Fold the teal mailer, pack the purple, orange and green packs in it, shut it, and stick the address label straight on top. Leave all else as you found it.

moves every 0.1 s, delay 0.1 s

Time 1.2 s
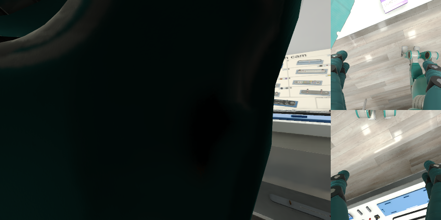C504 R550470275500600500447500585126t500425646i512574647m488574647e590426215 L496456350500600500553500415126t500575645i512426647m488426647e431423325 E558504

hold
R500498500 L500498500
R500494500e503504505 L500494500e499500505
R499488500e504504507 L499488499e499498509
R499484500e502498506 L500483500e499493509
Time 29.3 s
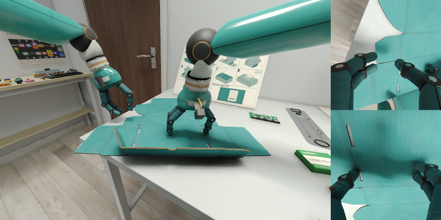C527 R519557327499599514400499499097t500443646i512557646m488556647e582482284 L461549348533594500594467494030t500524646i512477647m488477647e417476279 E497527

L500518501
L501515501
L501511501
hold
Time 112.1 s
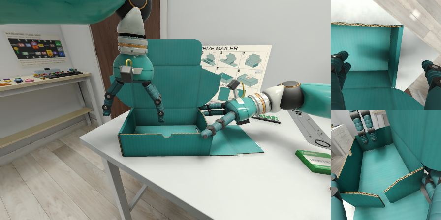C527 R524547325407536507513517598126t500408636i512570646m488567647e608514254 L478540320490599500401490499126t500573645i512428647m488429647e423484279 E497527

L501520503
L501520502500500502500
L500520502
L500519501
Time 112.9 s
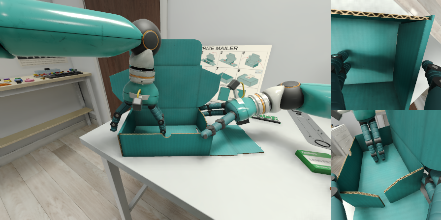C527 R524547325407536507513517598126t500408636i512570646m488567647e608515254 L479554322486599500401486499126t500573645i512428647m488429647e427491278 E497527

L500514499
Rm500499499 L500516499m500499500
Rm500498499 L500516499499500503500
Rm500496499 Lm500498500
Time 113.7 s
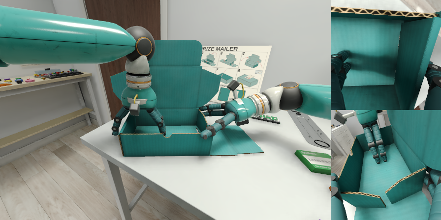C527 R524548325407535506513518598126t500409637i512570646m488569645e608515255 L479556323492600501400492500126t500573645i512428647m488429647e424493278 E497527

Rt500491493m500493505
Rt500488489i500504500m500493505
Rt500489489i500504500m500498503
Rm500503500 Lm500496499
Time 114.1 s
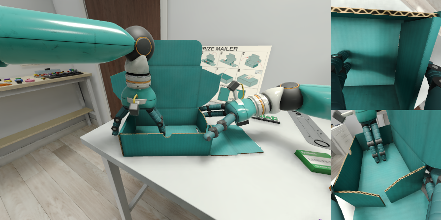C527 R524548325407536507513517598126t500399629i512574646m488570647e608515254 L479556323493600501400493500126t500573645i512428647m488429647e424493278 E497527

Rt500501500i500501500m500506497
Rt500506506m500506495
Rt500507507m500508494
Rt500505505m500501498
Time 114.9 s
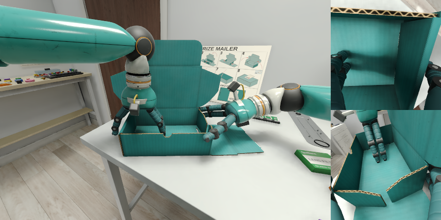C527 R524548324407536507513516598126t500404632i512576646m488576645e608515254 L479556323492600501400492500126t500573645i512427646m488429646e424493278 E497527

Lm500496499
Rt500501501m500499500
R502501501t500499500
R503502500t500497499 Li500502501
R504503499t500496498
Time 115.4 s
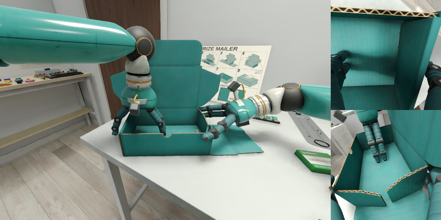C527 R524548324407536507513516598126t500405633i512576646m488574646e608515254 L479556323492600501400492500126t500573645i512427646m488428646e424493278 E497527

R503503499t500496498
R502502500m500498501
Rt500500499m500496502 Lm500495499
Rt500502501m500495503 Li500502502
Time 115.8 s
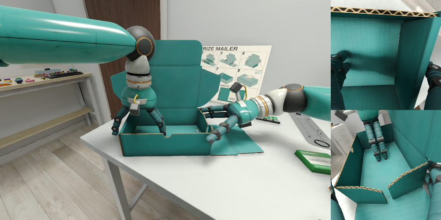C527 R525549324407536507513516598126t500401631i512576646m488576645e609515253 L479556323492600501400492500126t500573645i512427646m488428646e424493278 E497527

Rt500502501m500494503
R501501501499500500500t500502501m500493503 Lm500495499
R500500501496501500500m500492502 Li500503501m500498500
R499497501493502501500 Lm500502501
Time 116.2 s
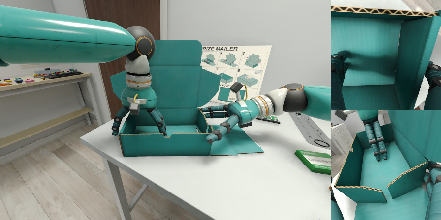C527 R526549324407536507513516598126t500403632i512576646m488575647e609515253 L479556323492600501400492500126t500573645i512428647m488424646e425493278 E497527

R498496501492503501500m500495500 Lm500504501
R498496501492503500500m500494501 Lm500505501
R499497501494502500500
Rm500492503 Lm500504500
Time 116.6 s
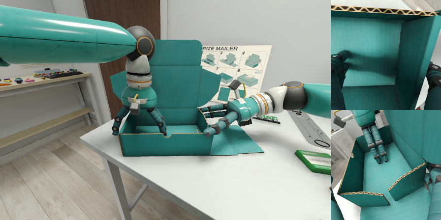C527 R525547324407536507517526595126t500404632i512576646m488575645e609514253 L479556322492600500400492500126t500573645i512428646m488426646e425493278 E497527

Rm500491504 Lm500503500
Rm500489505 Lm500503501
Rt500501501i500503499m500495503
Rt500506505m500498501 Lm500501501
Rt500518512i500503499m500501499 Li500501501m500501501
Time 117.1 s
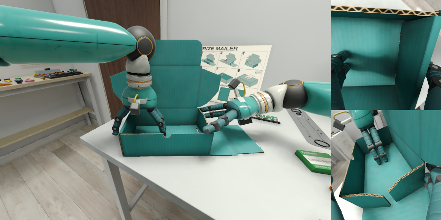C527 R525546324407536507518528594126t500405633i512577645m488576646e609514254 L479556322492600500400492500126t500573645i512428647m488429646e425493278 E497527

Rt500517511i500501499m500503497
Rm500504496
Rm500503496 Lm500501501
Rm500502498
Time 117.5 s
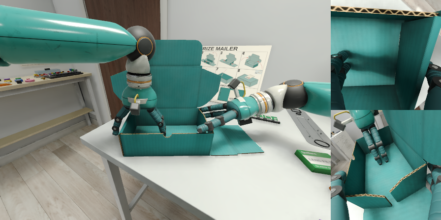C527 R525546324407536506518528594126t500422644i512579644m488580642e609514254 L479556323492600501400492500126t500573645i512428647m488428647e425493278 E497527

Rm500500501
Rm500497503
hold
Rm500498502
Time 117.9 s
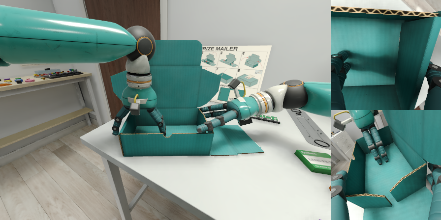C527 R525546324407536507518528594126t500423645i512579644m488579643e609514254 L479556323492600501400492500126t500573645i512428647m488428647e425493278 E497527

Li500501501
Rm500499502
Rm500499501 Lm500500501
hold
R501502502
R501503503
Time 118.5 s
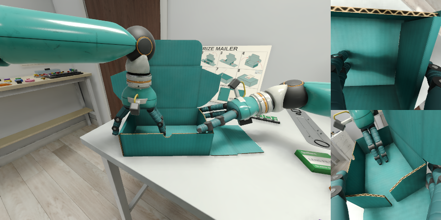C527 R525546324407536507518528594126t500423645i512579644m488579644e609514254 L479556323492600501400492500126t500573645i512428647m488428647e425493278 E497527

Lm500500499
hold
hold
hold
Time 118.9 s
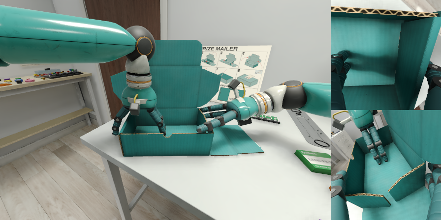C527 R525547324407536507518528594126t500423645i512579644m488578645e609514254 L479556323492600501400492500126t500573645i512428647m488428647e425493278 E497527

hold
R501502500501499500500 Li500502500
R501502500502499500500
R501502500
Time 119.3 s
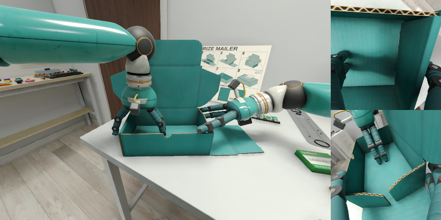C527 R525547324407536506517527595126t500423645i512579644m488578645e609514254 L479556323492600500400492500126t500573645i512428646m488428646e425493278 E497527

R501503499501500500500 Lm500500501
hold
hold
Li500502501
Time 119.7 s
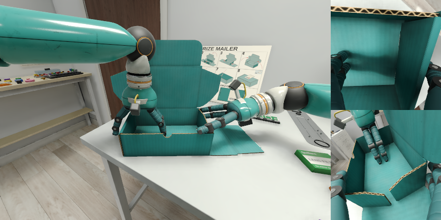C527 R525547324407536507517526595126t500423645i512579644m488578644e609514253 L479556323492600501400492500126t500573645i512428646m488428646e425493278 E497527

Rm500500501
Li500502502
R500503500501499500500m500499501
R501504500503499500500
R501505501504498499500
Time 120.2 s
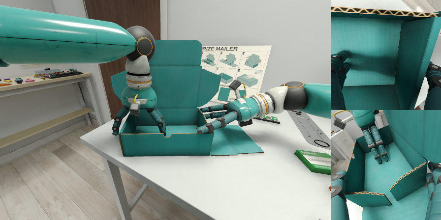C527 R525547324407535506517526595126t500422644i512579644m488580645e609514253 L479556323492600501400492500126t500573645i512428647m488428647e425493278 E497527

R501505501m500496501
Ri500499501m500497500
hold
Rm500495501
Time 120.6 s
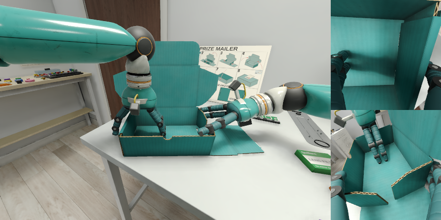C527 R525547324407536506516524596126t500421644i512580644m488580644e609515253 L479556323492600501400492500126t500573645i512428647m488428647e425493278 E497527

Rt500496497m500494502
Rt500493495i500499500m500493503
Rt500490494m500493505
Rt500489494m500491506 Lm500501500
Rt500489494i500501500
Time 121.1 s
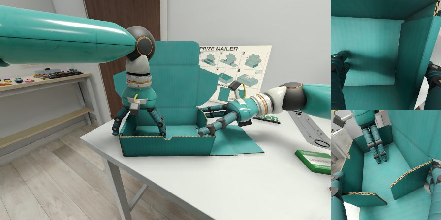C527 R525548324407536507516524596126t500419642i512579645m488578645e609515253 L479556322492600501400492500126t500573645i512428647m488428647e425493278 E497527

Rm500493504 Li500503500
hold
hold
hold
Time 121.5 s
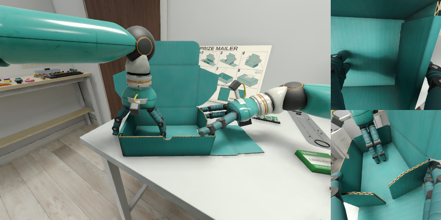C527 R525548325407536508517524596126t500417641i512580644m488576647e609514253 L480556322492600500400492500126t500573645i512428646m488428646e425493277 E497527

Li500502501
hold
Lm500500501
Li500502502
R500503496
R501501497498498500500
R501500497496499501500
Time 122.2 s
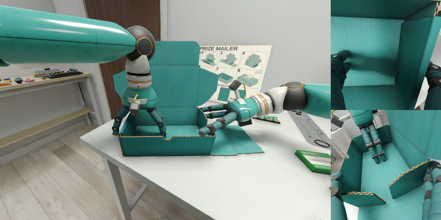C527 R525548325407536508518524595126t500416641i512580645m488576647e609514253 L479556322492600501400492500126t500573645i512428647m488428647e425493277 E497527

Rt500505503m500509495 Li500503501
R500501498m500509495
R500502498501499500500m500508495
R501502500502499500500i500499500m500507495
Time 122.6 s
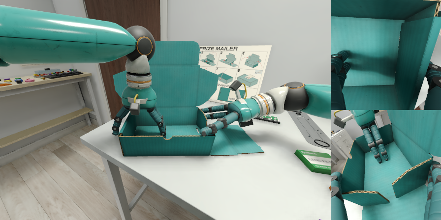C527 R525547323407536507517526595126t500417642i512581644m488585642e610514253 L479556323492600501400492500126t500573645i512428647m488428647e425493278 E497527

R501503501503499500500i500497500m500501499
R501504501503499500500m500494502
R501505502502498499500i500496501m500491504
R500505503i500496502
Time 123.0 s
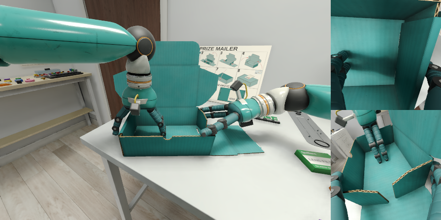C527 R526547323407535506516524596126t500416641i512579644m488583642e609515253 L479556323492600501400492500126t500573645i512428647m488428647e425493278 E497527

R500505504501498499500
R500505504i500498502m500496502
hold
R501504502502499500500i500502499m500499500
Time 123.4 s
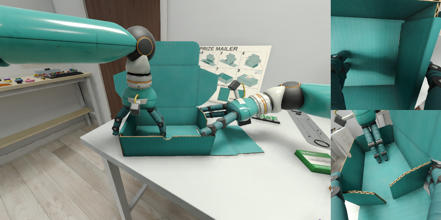C527 R525548325407536505514524596126t500416641i512577645m488578645e608515254 L479556323492600501400492500126t500573645i512428647m488428647e425493278 E497527

hold
hold
Rm500501500
Lm500500499
R500503500500500499500 L499512498t500495500i500506501m500504500
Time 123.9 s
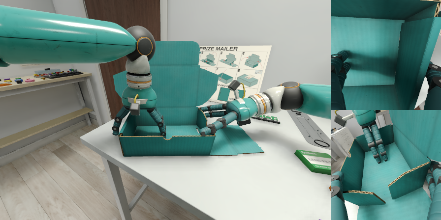C527 R525548325407535504513523596126t500418642i512579644m488579645e607515255 L479556323492600501400492500126t500573645i512428647m488428647e425493278 E497527

R500502501498501499500 L497506498499499505500t500487500i500513500m500512500
R500499503496502500500 L493497498499499502500m500513500
R500496504495502500500 L488485498499499500500t500491500i500514501m500514501
R500495502495502500500 L489474499500500497500t500494500i500513500m500513500
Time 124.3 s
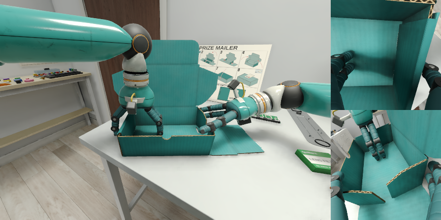C527 R525547325407536504515528595126t500418642i512579644m488579645e608514254 L477554321493600500400493499106t500561646i512438646m488438646e422493277 E497527

R500499501496501500500 L490472497500500496500t500495500i500512500m500513500
L490474494500500495500t500496500i500512500m500513500e480486496
L491477493499500495500t500495500i500512500m500513500
L490480492499500494500t500493500i500512500m500513500
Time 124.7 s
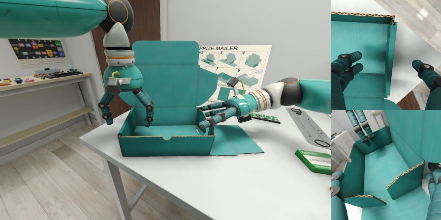C527 R525546326407536504516532593126t500418642i512579644m488579645e607513255 L473542320500600501400500499085t500555646i512452646m488453646e414488276 E497527

L490488491499500494500t500491500i500512500m500512500
L490493491500500494500t500490500i500512500m500512500
L491497491499500494500t500490500i500512500m500512500
L491500492499500494500t500491500i500512500m500512500
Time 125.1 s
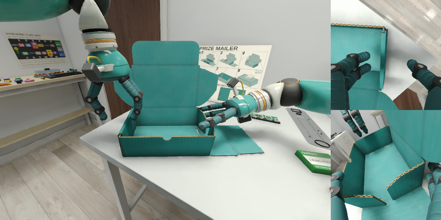C527 R525546326407536504516532593126t500418642i512579644m488579645e607513255 L469536316509600501400509499061t500545646i512467647m488468646e405486272 E497527

L493503495500500495500t500489500i500511500m500506500
R500502499 L496505497500500497500t500488500i500505500m500505500
L499506498t500488500i500504500m500503500
L500506499t500491500i500501500m500500501
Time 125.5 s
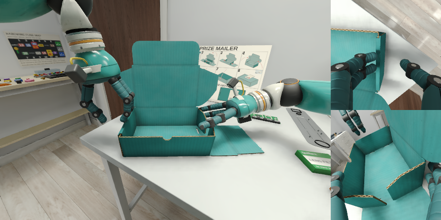C527 R525546325407536504516532593126t500418642i512579644m488579645e607513255 L467537314515599501401515499038t500532646i512477647m488477646e399487269 E497527

L500506500t500492498i500508499m500507499
L500506500t500496500i500501500m500501500
Lt500493498i500504499m500505499
Lt500499500i500497500m500499500
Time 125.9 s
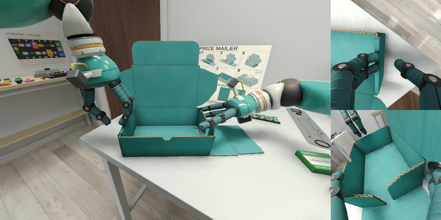C527 R525546325407536504516532593126t500418642i512579644m488579645e607513255 L467539314515599501401515499025t500523645i512481646m488480646e399488268 E497527

hold
Li500497501
Lt500501501
Lm500499500
hold
R499501499 L500500499
hold
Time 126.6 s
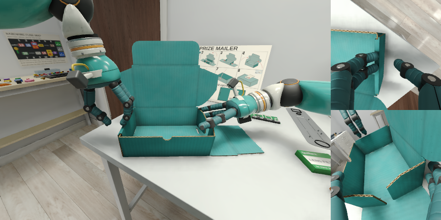C527 R525546325407536504516532593126t500418642i512579644m488579645e607513255 L467539314515599501401515499027t500523646i512479647m488479646e399488268 E497527

R500501499
hold
hold
R502500499t500496497i500506496m500506495 L500503500
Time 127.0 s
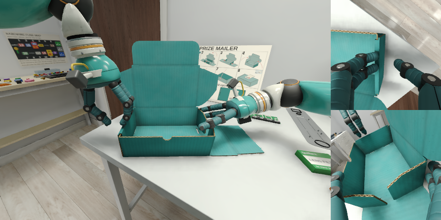C527 R525547325407536504516532593126t500418642i512579644m488579645e607513255 L467539314515599500401515499027t500522646i512479647m488479646e399488268 E497527

R505500498t500488490i500515490m500515489 L500506500
R506501497t500485487i500518488m500518487 L501507500
R506502497502499501500t500488490m500514491 L500508500
R503504497505497502500 L500510500
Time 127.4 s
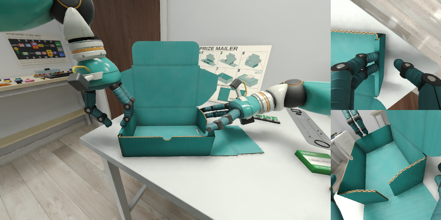C527 R527547324407536504516532593126t500406632i512594635m488593634e608513254 L467540314516599501401516499026t500522646i512480646m488480646e399489268 E497527

R499506497507494502500 L499512500499500500500m500499501
R497506497509492502500 L499513500
R496506498510492502500 L498515500i500498502
R496506498510493502500e494504503 L498515500i500497502m500497502
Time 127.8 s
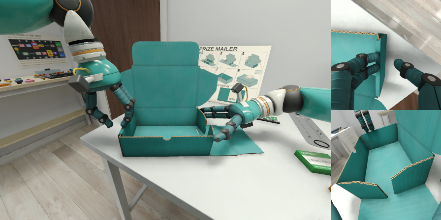C527 R527549323405533499506521598126t500402629i512598632m488598632e606516254 L468541314518598501402518500025t500522646i512481645m488481645e399490268 E497527

R496506499510494502500e495504502 L497516500i500497503m500496503
R495507501510496501500e496505500 Li500496503
R494508502510499500500e497506498 L497516500
R493504503508500500500 Li500496504m500496504
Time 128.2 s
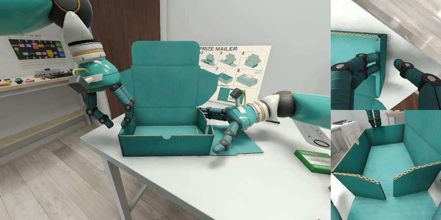C527 R525552322405531497499506600126t500402629i512598632m488598632e603518255 L468541315518598501402518500025t500522646i512480645m488481645e398490268 E497527

R492500502505500500500 Lm500495504
R494500502 L498516500i500496504
hold
Li500495503m500494503
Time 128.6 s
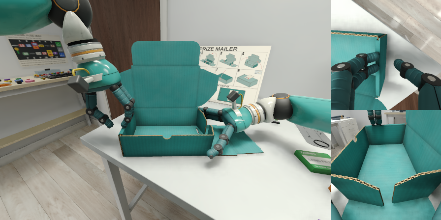C527 R522553322405531499499500600126t500402629i512598632m488598632e602520254 L467541315519598501402519500025t500522646i512480646m488480646e398490268 E497527

hold
Li500494503
hold
R500499503 Lm500494504
R500498504
Lm500493504
Li500494503
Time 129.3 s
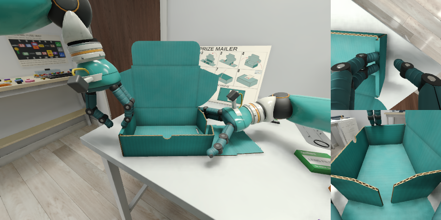C527 R522553322405531499499500600126t500402629i512598632m488598632e602520255 L467541315519598501402519500026t500522646i512480646m488480646e398490268 E497527

Lm500493503
hold
Rt500505506i500493507m500493507 Li500494503
Rt500511510i500489509m500489509 Lm500492503
Li500493503
